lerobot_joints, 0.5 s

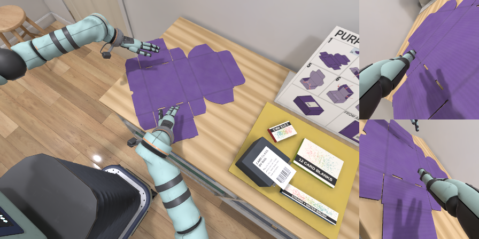R joints 35 47 -40 121 49 -86 72, 478 -149 849, 10 3 -99, 96 27 10, 25, tips 53 83 65, 22 116 87, 3 125 89. L joints 61 31 -37 59 81 -60 -2, 671 140 849, 8 -6 -99, -76 65 -10, 25, tips 46 -87 63, 23 -121 81, 3 -129 86. Torso joints 237. Base. Camera 328 -293 1440, 32 20 -93, 56 -83 1
{"right_j1.pos": 35.0, "right_j2.pos": 46.9, "right_j3.pos": -40.3, "right_j4.pos": 121.2, "right_j5.pos": 48.7, "right_j6.pos": -85.7, "right_j7.pos": 72.3, "right_grip.pos": 31, "right_thumb_x.pos": 52.9, "right_thumb_y.pos": 82.7, "right_thumb_z.pos": 65.2, "right_index_x.pos": 21.6, "right_index_y.pos": 115.6, "right_index_z.pos": 87.2, "right_middle_x.pos": 3.2, "right_middle_y.pos": 125.0, "right_middle_z.pos": 89.5, "left_j1.pos": 60.5, "left_j2.pos": 31.5, "left_j3.pos": -36.9, "left_j4.pos": 59.0, "left_j5.pos": 81.2, "left_j6.pos": -59.8, "left_j7.pos": -2.4, "left_grip.pos": 31, "left_thumb_x.pos": 46.2, "left_thumb_y.pos": -87.0, "left_thumb_z.pos": 62.6, "left_index_x.pos": 22.5, "left_index_y.pos": -120.6, "left_index_z.pos": 81.3, "left_middle_x.pos": 3.3, "left_middle_y.pos": -128.8, "left_middle_z.pos": 85.6, "t1.pos": 236.9, "forward.pos": 0.0, "left.pos": 0.0, "turn_left.pos": 0.0}

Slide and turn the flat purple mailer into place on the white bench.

{"right_j1.pos": 32.9, "right_j2.pos": 44.2, "right_j3.pos": -42.6, "right_j4.pos": 115.6, "right_j5.pos": 42.1, "right_j6.pos": -79.1, "right_j7.pos": 69.2, "right_grip.pos": 30, "right_thumb_x.pos": 46.9, "right_thumb_y.pos": 86.7, "right_thumb_z.pos": 63.2, "right_index_x.pos": 22.2, "right_index_y.pos": 120.4, "right_index_z.pos": 82.3, "right_middle_x.pos": 3.3, "right_middle_y.pos": 127.8, "right_middle_z.pos": 86.1, "left_j1.pos": 59.6, "left_j2.pos": 27.8, "left_j3.pos": -36.4, "left_j4.pos": 51.1, "left_j5.pos": 81.7, "left_j6.pos": -55.1, "left_j7.pos": -10.6, "left_grip.pos": 31, "left_thumb_x.pos": 46.3, "left_thumb_y.pos": -86.9, "left_thumb_z.pos": 62.7, "left_index_x.pos": 22.4, "left_index_y.pos": -120.5, "left_index_z.pos": 81.8, "left_middle_x.pos": 3.3, "left_middle_y.pos": -128.7, "left_middle_z.pos": 85.7, "t1.pos": 236.8, "forward.pos": 0.1, "left.pos": -0.1, "turn_left.pos": 0.0}
